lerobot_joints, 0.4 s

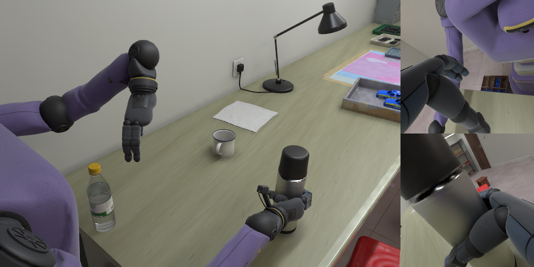R joints 46 18 -13 60 20 -19 81, 770 -313 112, 73 61 -32, 64 -77 0, 74, tips 17 -10 104, 26 80 106, 7 80 106. L joints 88 -12 -41 65 92 -114 -58, 447 -71 331, 0 0 -100, 75 67 -1, 83, tips 17 11 104, 26 -92 107, 7 -92 107. Torso joints 271. Camera 38 -637 766, 64 57 -51, 67 -74 0
{"right_j1.pos": 45.9, "right_j2.pos": 18.2, "right_j3.pos": -13.2, "right_j4.pos": 60.3, "right_j5.pos": 20.1, "right_j6.pos": -19.0, "right_j7.pos": 81.0, "right_grip.pos": 90, "right_thumb_x.pos": 17.3, "right_thumb_y.pos": -9.7, "right_thumb_z.pos": 104.5, "right_index_x.pos": 26.3, "right_index_y.pos": 80.3, "right_index_z.pos": 106.5, "right_middle_x.pos": 7.2, "right_middle_y.pos": 80.3, "right_middle_z.pos": 106.5, "left_j1.pos": 88.2, "left_j2.pos": -11.6, "left_j3.pos": -41.0, "left_j4.pos": 65.2, "left_j5.pos": 92.1, "left_j6.pos": -114.1, "left_j7.pos": -58.4, "left_grip.pos": 100, "left_thumb_x.pos": 16.8, "left_thumb_y.pos": 10.8, "left_thumb_z.pos": 104.2, "left_index_x.pos": 26.3, "left_index_y.pos": -91.8, "left_index_z.pos": 106.6, "left_middle_x.pos": 7.2, "left_middle_y.pos": -91.8, "left_middle_z.pos": 106.6, "t1.pos": 270.7}

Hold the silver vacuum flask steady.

{"right_j1.pos": 46.0, "right_j2.pos": 18.1, "right_j3.pos": -13.2, "right_j4.pos": 60.1, "right_j5.pos": 20.1, "right_j6.pos": -18.9, "right_j7.pos": 81.0, "right_grip.pos": 64, "right_thumb_x.pos": 18.3, "right_thumb_y.pos": 33.8, "right_thumb_z.pos": 105.9, "right_index_x.pos": 26.3, "right_index_y.pos": 49.3, "right_index_z.pos": 100.5, "right_middle_x.pos": 7.2, "right_middle_y.pos": 62.8, "right_middle_z.pos": 105.5, "left_j1.pos": 88.2, "left_j2.pos": -11.6, "left_j3.pos": -41.0, "left_j4.pos": 65.2, "left_j5.pos": 92.1, "left_j6.pos": -114.1, "left_j7.pos": -58.5, "left_grip.pos": 100, "left_thumb_x.pos": 16.8, "left_thumb_y.pos": 10.8, "left_thumb_z.pos": 104.2, "left_index_x.pos": 26.3, "left_index_y.pos": -91.8, "left_index_z.pos": 106.6, "left_middle_x.pos": 7.2, "left_middle_y.pos": -91.8, "left_middle_z.pos": 106.6, "t1.pos": 270.6}
